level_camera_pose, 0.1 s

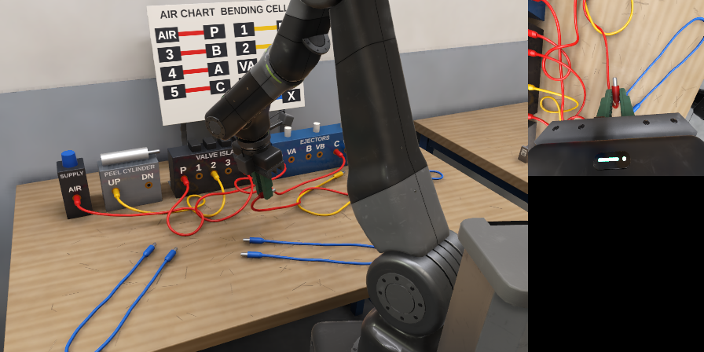R 9 528 901, 17 97 15, 67 -1 -74, 13. Base. Camera 642, 1 48 88, 100 -2 0
R502632475517597515567499426013 B500500500

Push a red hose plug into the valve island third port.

R487632473513597519583500445000
